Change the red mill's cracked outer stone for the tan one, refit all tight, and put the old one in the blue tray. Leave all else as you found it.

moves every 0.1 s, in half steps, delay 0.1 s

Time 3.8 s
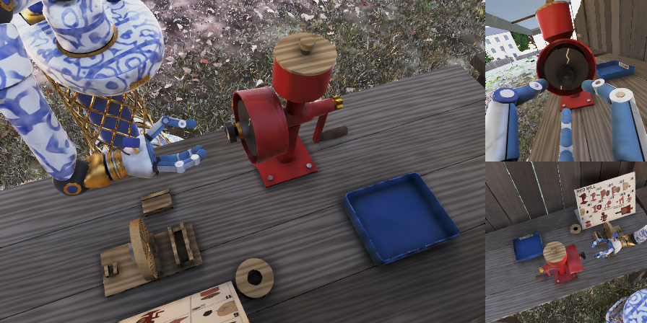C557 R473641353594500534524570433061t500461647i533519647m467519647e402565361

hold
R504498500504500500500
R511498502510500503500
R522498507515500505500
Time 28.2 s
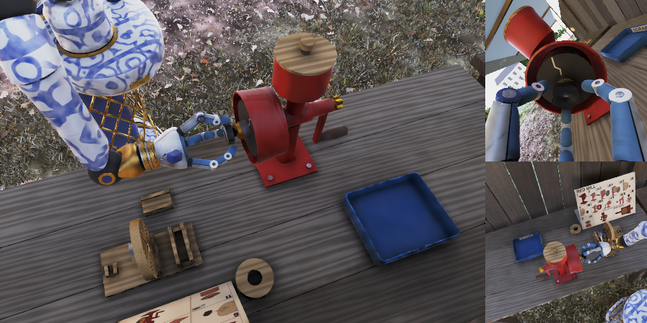C557 R489640358594500534501600496057t500464647i531518647m469518647e411565363

R500500500602502536500e510498503
R500500500602500536500
R501500502602500536500
R501498502602500536500
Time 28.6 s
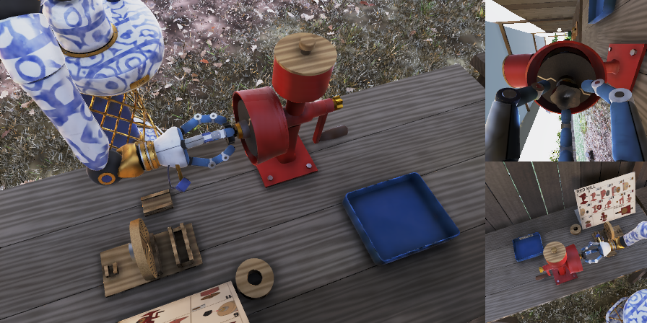C557 R489640358594500534476571566057t500464647i531518647m469518647e413565363

R500498500603500537500
R500500500603500537500
R500500500602502536500
R500500500602502536500
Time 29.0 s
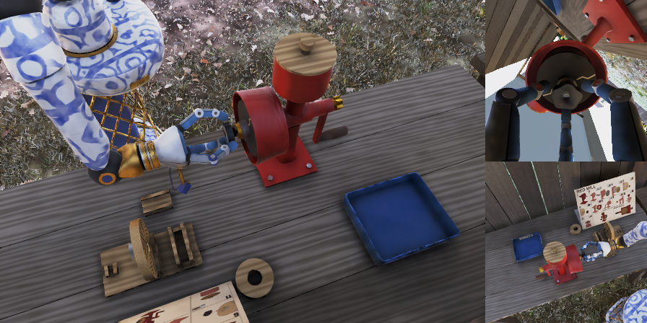C557 R489640358594500534466508594057t500464647i531518647m469518647e413564363

R500498500602500536500e510498503
R500498500600500536500t500503500i497498500m502498500
R500500500585500531500t500505500i495497500m504497500
R500500500567500523500
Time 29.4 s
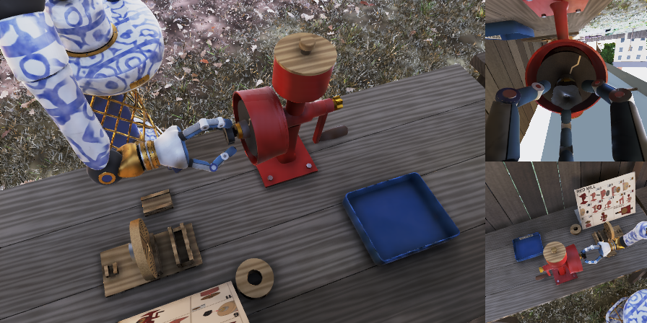C557 R489640358594500534477427565054t500465647i530517647m469518647e414564364

R500500500537500511500t500505500i495497500m505498500
Rt500505500i495497500m505498500
Rt500505500i495497500m505498500
R500498500497500499500t500499500i499500500m502499500
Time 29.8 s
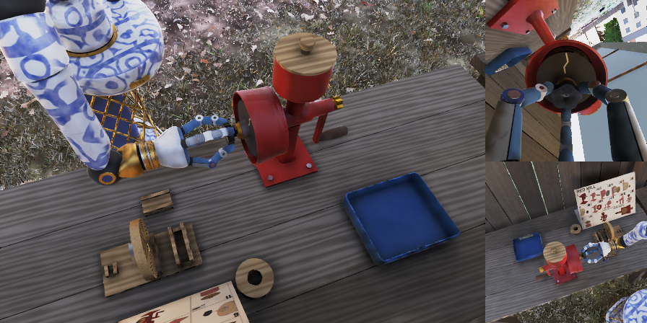C557 R489640358594500534484413546045t500470647i526515647m474515647e414564363

Rt500512496i484491493m515491494
R500500500493500498500t500524489i470483482m528483484
R500500500473500491500t500534482i461477471m537479473
R500500500448500482500t500532483i462478473
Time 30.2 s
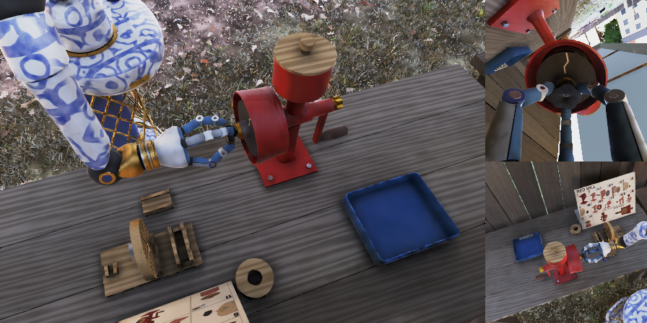C557 R489640358594500534483414548041t500471647i524514647m476514646e414564364

R499500498423500472500i463478474m536479475
R497498499405500466500
R497498499400500464500m535478475e501500502
R497498499398500464500
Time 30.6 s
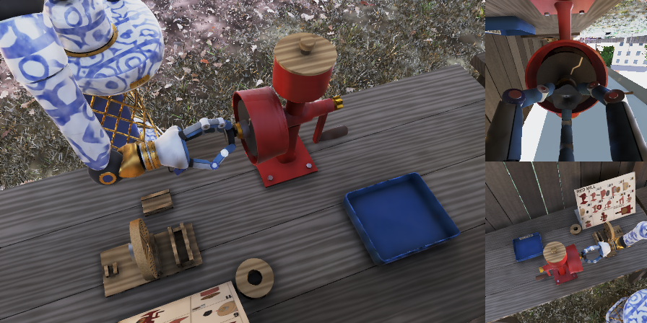C557 R489640358594500534468465588039t500472646i524514646m477515646e414565363

R497498499398500464500
R497500499398500464500
R497500499398500464500
R497500499398500464500
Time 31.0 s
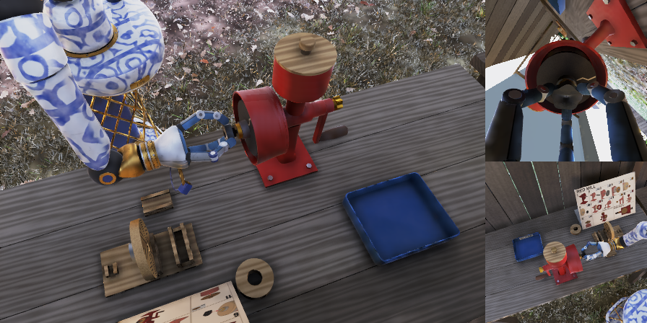C557 R489640358594500534470543585039t500472646i524514646m477515646e413565363

R497500499396500463500
R497500499396500463500
R497500499398500464500e500500500
R497500499398500464500
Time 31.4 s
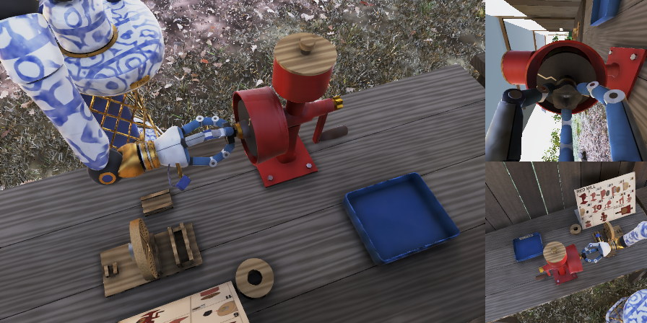C557 R489640358594500534490596528039t500472646i524514646m476515646e412565363

R497500499397500463500
R497500497397500463500
R497498497396500465500
R496498500396500465500
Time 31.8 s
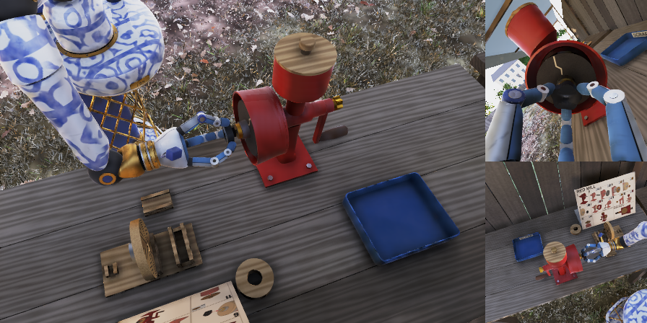C557 R489640358594500534517587453039t500472646i523514646m476514646e411565363

R496500500398500464500
R497500497397500463500i464477474m536477474e499502498
R495500498397500463500
R495500498398500464500
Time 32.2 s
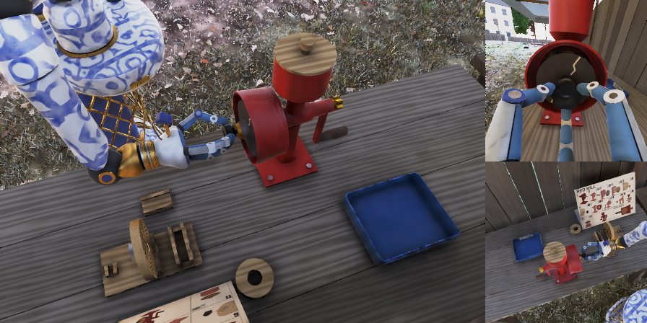C557 R489640358594500534532533411039t500472646i523514646m476514646e410565362

R495498498398500464500
R495498498398500464500
R495500498398500464500
R495500498397500463500
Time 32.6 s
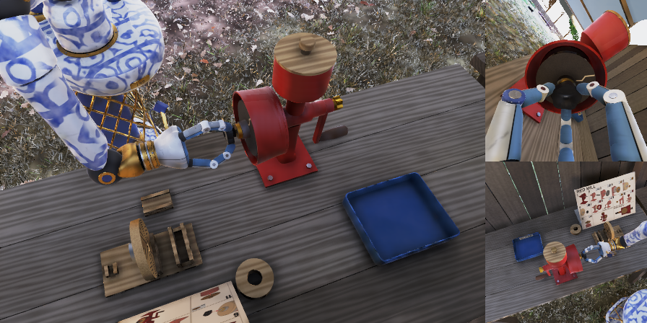C557 R489640358594500534530454416039t500472646i523514646m476514646e408565362

R495500498397500463500
R495498498401500466500e496498500
R495498498414500471500
R495500498433500477500
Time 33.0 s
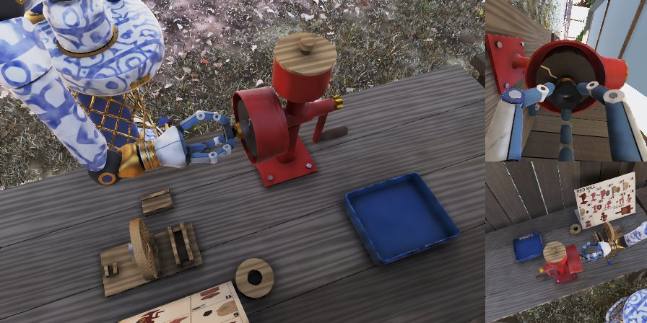C557 R489640358594500534507402482039t500472646i523514646m476514646e407565361

R495500498463500487500
hold
hold
Rt500524489i472481483m528482483
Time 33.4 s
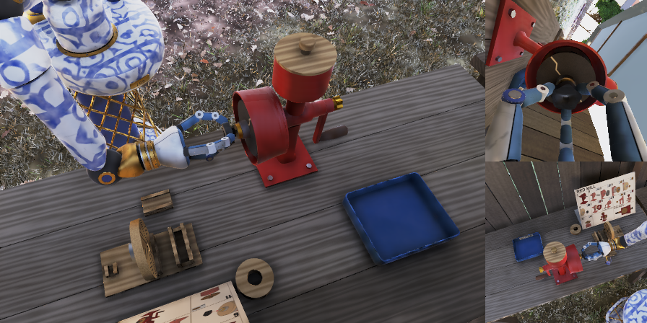C557 R489640358594500534498400505040t500471646i524514646m476514646e406565361

R495500498503500501500t500508497i490493496m511493496
Rt500499500i500500501m500500501
R495500498503500501500t500499500i501501500m499501500
Rt500499500m499501500
R497500499508500503500t500499500i501501499m498501499
R500500500530500510500t500495500i505503499m495503499
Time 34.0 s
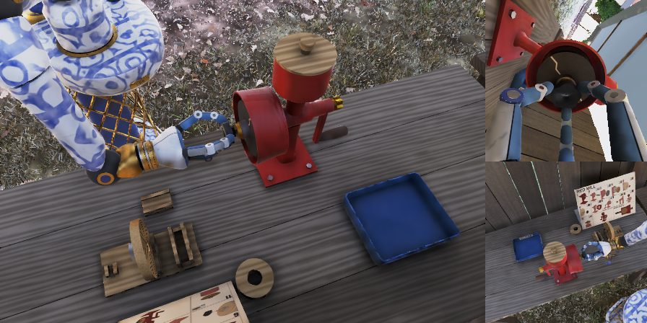C557 R488640358594500534499400504045t500469646i526515647m474516647e406565361

R500500500552500518500t500494500i506504499m494503500
R500500500577500526500t500496500i505503500
R501498502594500532500
R501500502600500536500m499500500
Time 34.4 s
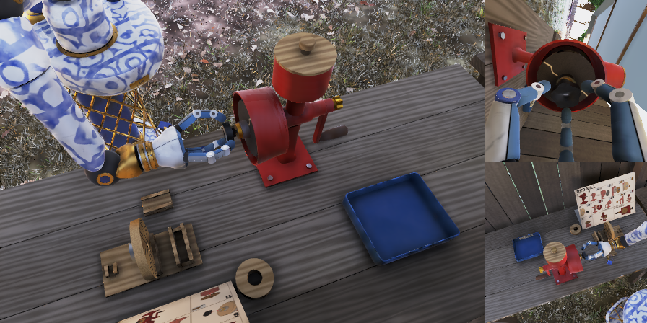C557 R488640358594500534514410459057t500463646i532518646m469518647e407565361

R500500500603500537500
R500500500602502536500
R500500500602502536500e512498504
R500500500604500535500
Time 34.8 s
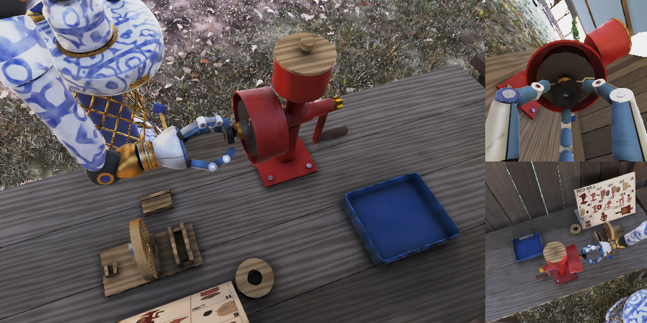C557 R488640358594500534531460414057t500463646i532518646m468518647e408565362

R503498501602500536500
R500498500602500536500
R500500500602500536500
R500500500602500536500
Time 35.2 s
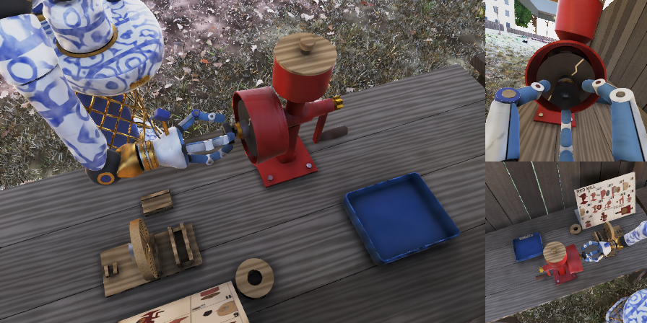C557 R488640358594500534530549418057t500463646i532518646m468518647e410565362

R500500500603500537500
R501500502603502537500
R501498502602502536500e512498504
R500498500604500535500
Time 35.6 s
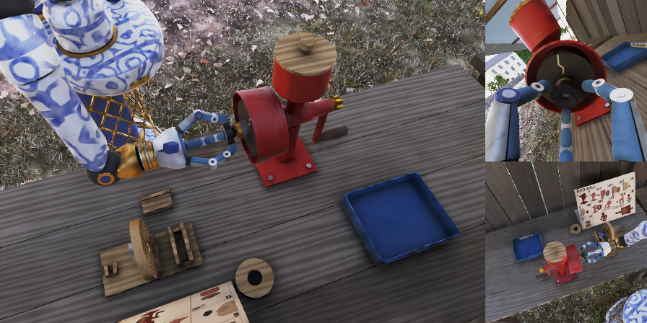C557 R489640358594500534508597477057t500463646i532518646m468518647e411564363

R500500500602500536500
R500500500602500536500
R500500500603500537500
R500500500603500537500
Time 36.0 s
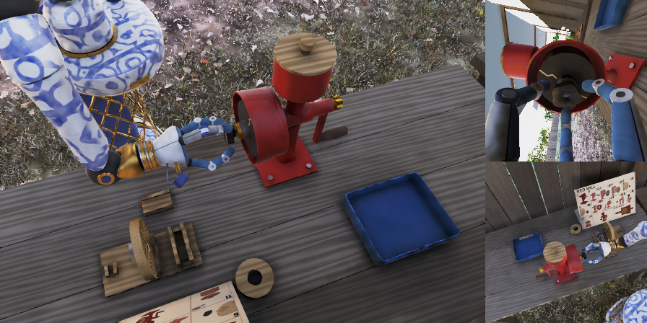C557 R489640358594500534482584551057t500463646i532518646m468518647e412565363

R500498500603502537500
R500498500602502536500
R501500502602500536500
R500500500602500536500e511500502
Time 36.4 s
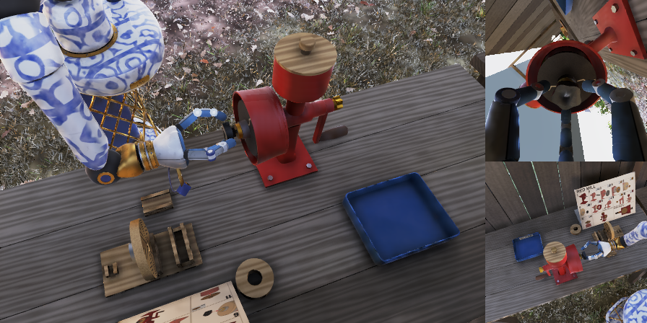C557 R489640358594500533467518593057t500463646i532518646m468518647e413564363

R500500500603500537500
R502500499603500537500
R500500500599500534500t500502500i498499500m502499500
R500500500584500529500t500504500i496498500m504498500
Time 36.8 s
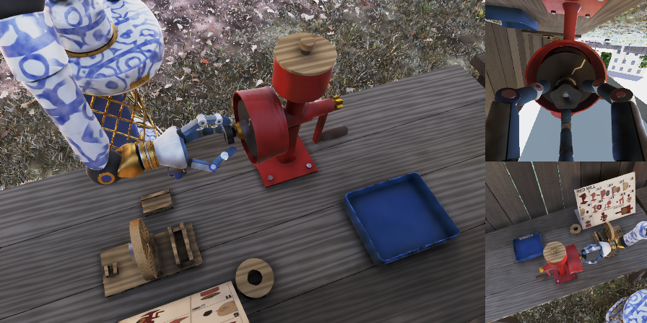C557 R489640358594500534473440575057t500463646i532518646m468518647e414564363

R500498500565500524500t500504500
R500498500537500513500t500504500i496498500m504498500
Rt500504500i496498500m504498500
Rt500504500i496498500m504498500
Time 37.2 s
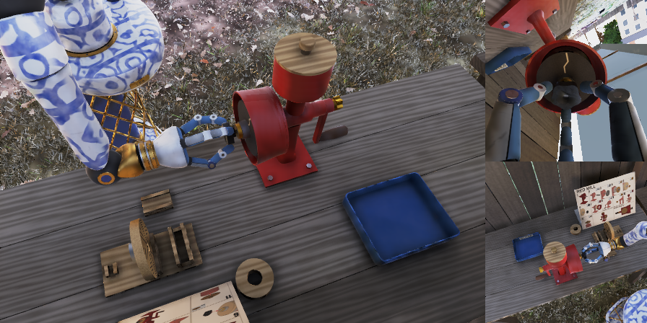C557 R489640358594500534484413546049t500468646i528517646m472516646e414564364

R500500500497500499500t500504500i496497500m504497500
Rt500505499i494496498m506496498
R500500500492500497500t500517494i479488490m521487490
R500500500472500489500t500527486i467480478m534481478
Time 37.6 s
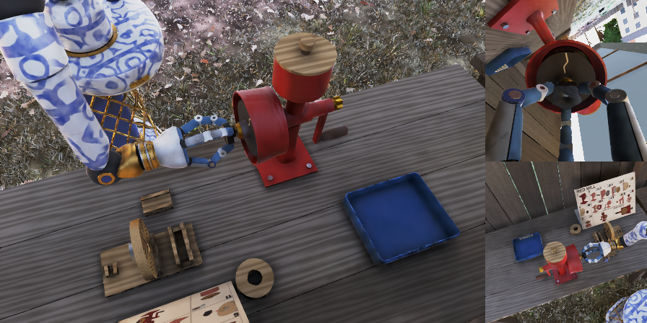C557 R489640358594500534483413547043t500471647i525515647m474515647e414564363

R500500500448500482500t500530484i464478475m538479474
R497498499423500474500
R497498499406500468500e501498502
R497500499400500464500i464479476
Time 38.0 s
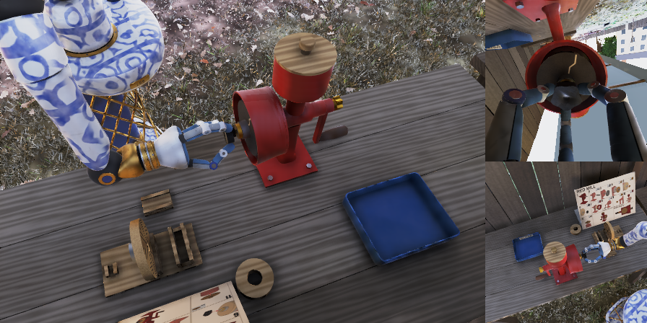C557 R489640358594500534472446579040t500473646i525514646m476514646e414564363

R496500500397500463500
R496500500397500463500
R496500500398500464500
R496500500398500464500
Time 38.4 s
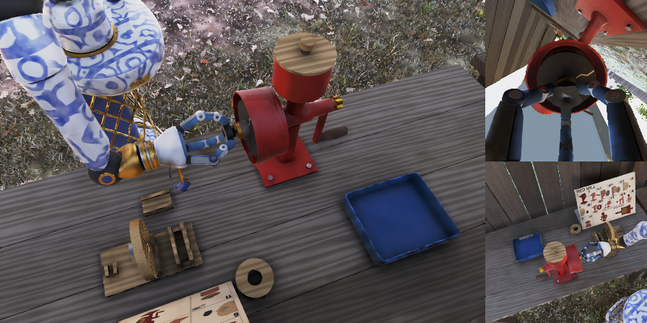C557 R489640358594499534467524591040t500473645i524514646m476514646e413565363

R495500498396500465500e500500500
R495500498398500464500
R495500498397500463500
R495500498397500463500
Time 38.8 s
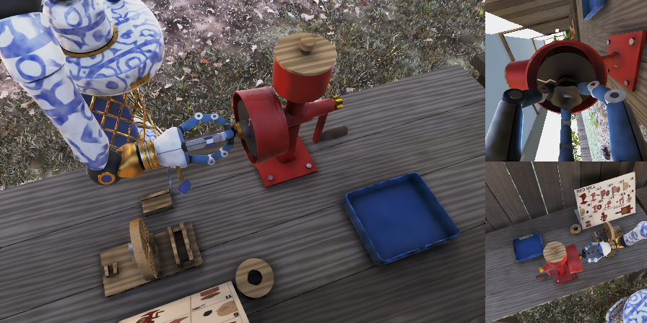C557 R489640358594500534480582554040t500473645i524514646m476514646e413564363

R495500498398500464500
R495500498398500464500
R495500498397500463500e497500499
R494500496397500463500
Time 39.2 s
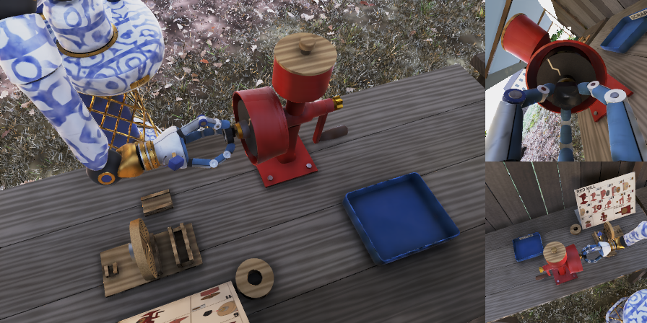C557 R488640358594500534510595472040t500473645i524514646m476514646e411565362

R499500498398500464500
R500500500396500465500
R500500500396500463500i464480476m537481475
R499498498397500463500
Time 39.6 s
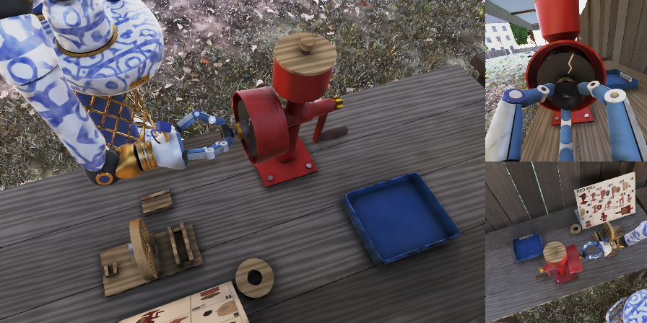C557 R488640358594500534529552420040t500473645i525514646m476514646e410565362

R497498499398500464500
R499500498398500464500e498500501
R500500500397498463500
R500498500396500463500
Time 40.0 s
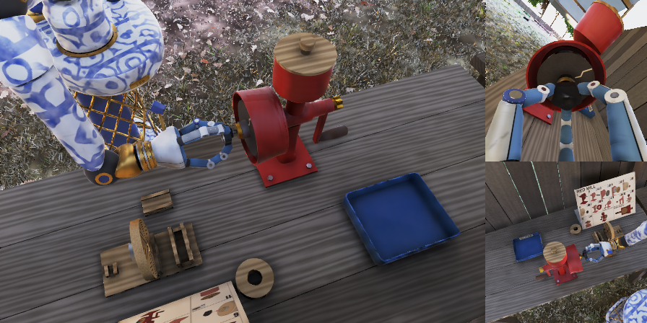C557 R488640358594500534531464412040t500473645i525514646m476514646e408565362

R497498499398500464500
R497498499398500464500
R500498500401500466500
R500498500416500471500i463481476
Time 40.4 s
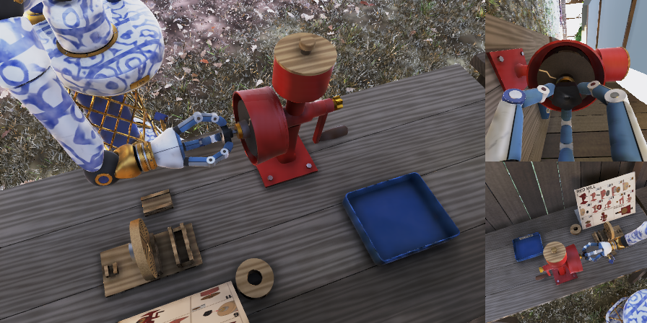C557 R488640358594500534516411456040t500473645i525514646m476514646e406565361

R498500501435500476500
R498500501463500487500e502500499
hold
hold
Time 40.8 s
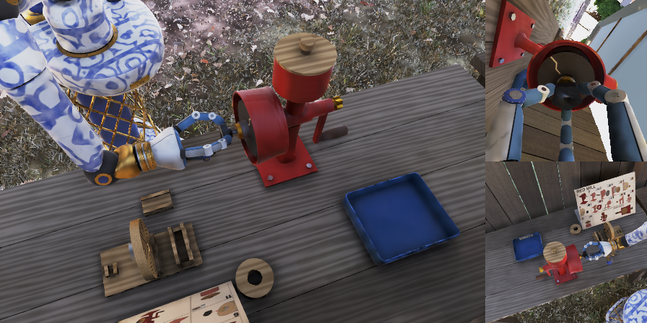C557 R487640358594500534499400504040t500473645i524515646m476514646e405566361

R500498500500500500500
R499498498
R495500498
R490500497501500502500
R481500495498500507500
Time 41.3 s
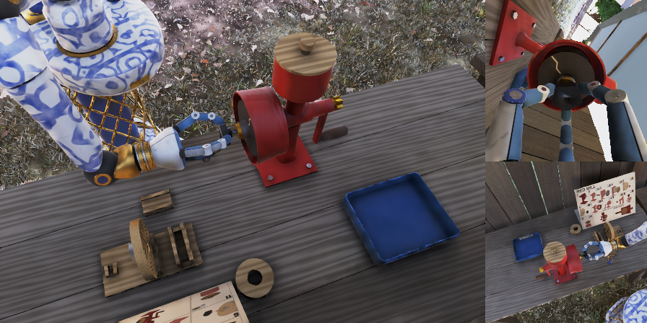C557 R487640358594500534499400504040t500473645i524515646m476515646e405565361

R476500492497502514500
R471500492493502522500
R471502492492500529500
R472504494491500531500
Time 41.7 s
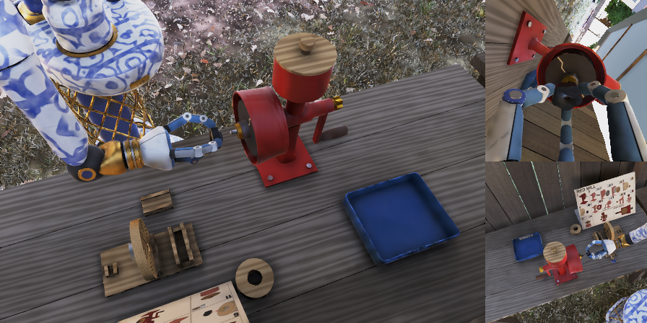C557 R481640356594513532511401508040t500473645i524515646m476515646e404560363

R472506494490502534500
R474506493490502536500
R476508494490502536500
R479510495490502534500
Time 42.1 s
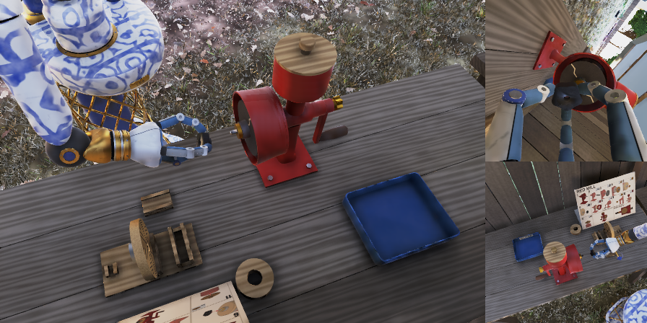C557 R474643354586542529539409515040t500473645i524515646m476515646e406545373

R480514497490502534500t500527486i462481475m538481474
R482516498490502536500
R484518498490502536500
R487520499490502536500
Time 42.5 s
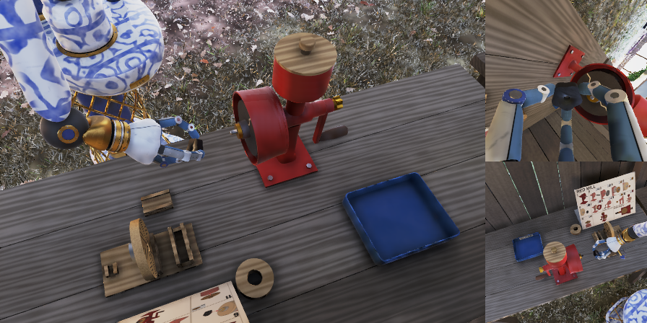C557 R470647353574562524559422520040t500473645i524515646m476515646e410540379

R487522501490502536500
R490524502490502534500
R490526502490502534500
R492528501490502536500
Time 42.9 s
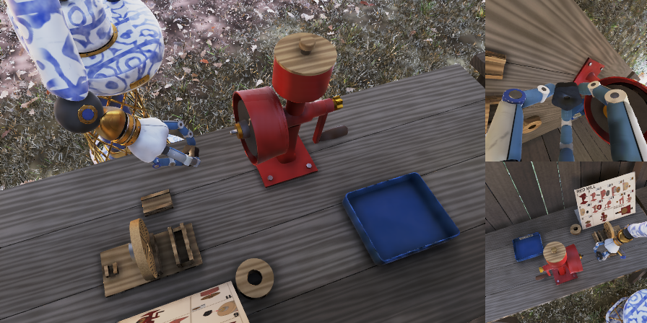C557 R467653353554583517579444524040t500473645i524515646m476515646e418535387

R494530500490504536500
R496532501490504536500
R497534503490502536500
R499536503490502536500
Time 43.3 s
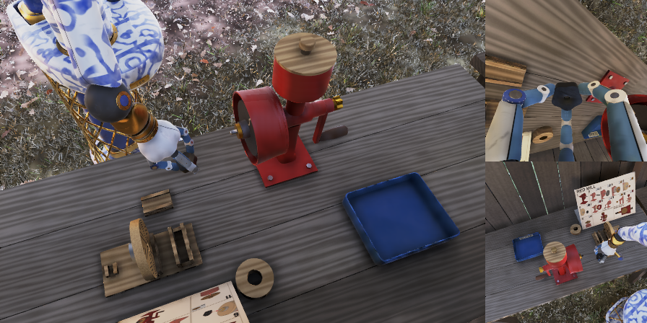C557 R465661353530595510591468526040t500473645i524515646m476515646e429536392

R501538504490502534500
R501544504489502532500
R501546504492502529500e577544532
R501544504493502522500
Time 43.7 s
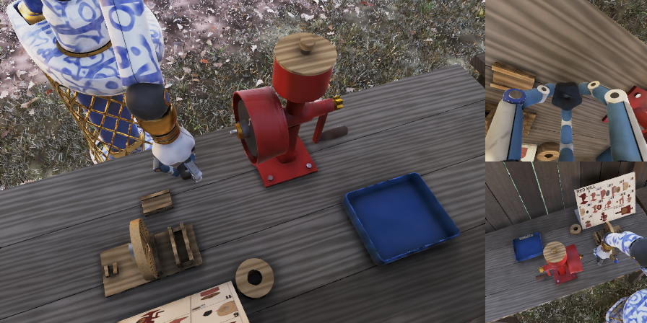C557 R465670354507600503596492526039t500474645i524515646m476515646e445543399

R501540502495500515500
R500530500497500508500
R501522502
R501512502
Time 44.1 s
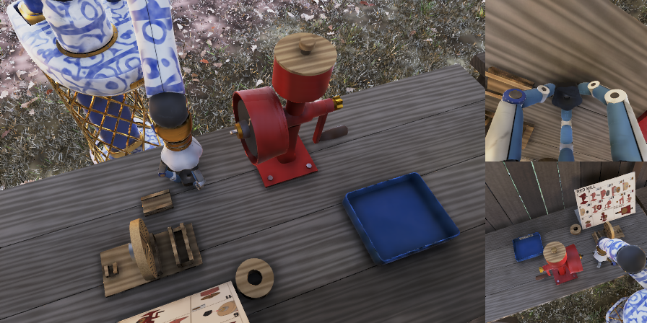C557 R465677354500600500597500525039t500474645i524515646m476515646e451548400

R500506500t500521491i470486484m531485483
Rt500507497i489495496m512494496
Rt500499500i500500501m500500501
R500506500500502500500t500499500i501500500m499500500
Rt500499500i501501500m499501500
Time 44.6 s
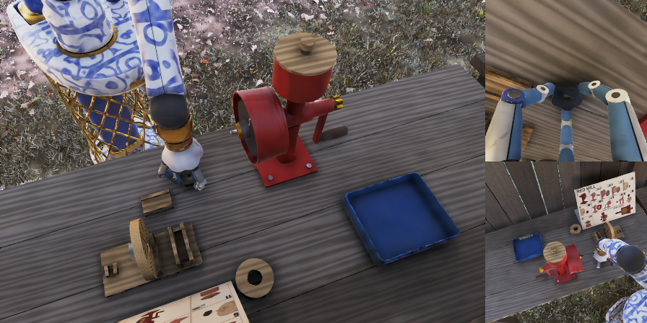C557 R465678354500600500597500525043t500472645i526515646m475515646e451549400

Rt500498500i501501500m498501500
Rt500494500i503502500m495503500
Rt500493501i504503500m494503500
Rt500495501i504502500m496502500
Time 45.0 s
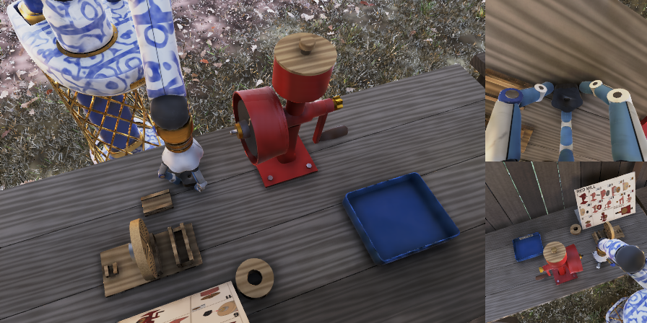C557 R465678354500600500597500525052t500466646i529517646m470518647e451550399

R498498501
R498492501
R500486500t500499500
R500476500501500497500
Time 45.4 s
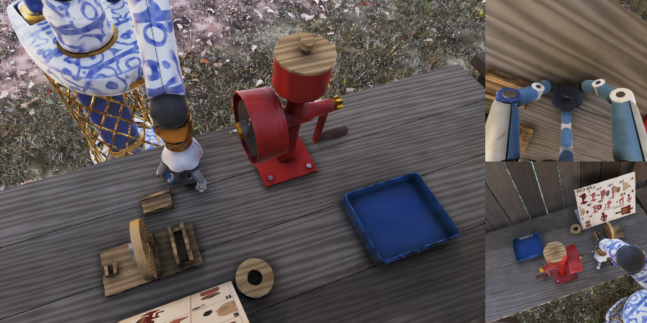C557 R464677354500600500597500525056t500464646i531518646m469519647e451549400

R500466500504500494500t500503500i498498500m503498500
R497460499508500486500t500504500i496498500m504497500
R497460499510502481500t500504500i496498500
R497460497513504473500t500501500i499500500m501499500
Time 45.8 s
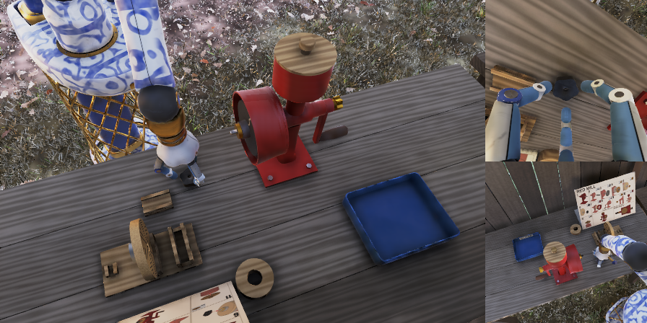C557 R465670354507600503597492524051t500467646i529517646m471517647e446544399

R497462497516504468500t500505499i494496498m507496498
R497464497515502466500t500501500i499499500m501499500
R499466496515502466500t500505499i494496498m506496498e442488467
R503466497517504466500t500499501i501501501m498501501
